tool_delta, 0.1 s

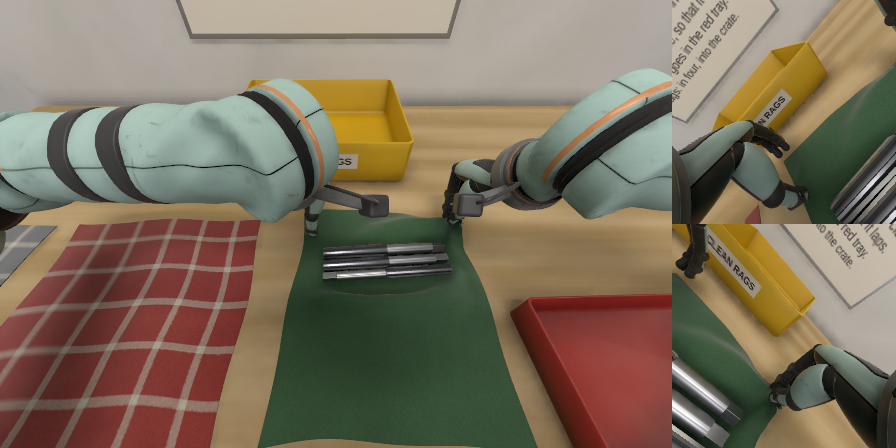R 168 265 237, -1 100 2, 0 -2 100, 0, tips 12 33 105, 18 40 105, 3 39 104. L -31 269 241, 0 100 3, 0 3 -100, 49, tips 12 -8 104, 19 -70 106, 3 -70 106. Base. Head 0 28. Camera 299, 0 77 63, 100 0 0

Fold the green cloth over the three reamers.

R500500500t504530485i497481489m501492495 L500501502500500500499t501499501i499501500m500500500 B500500500
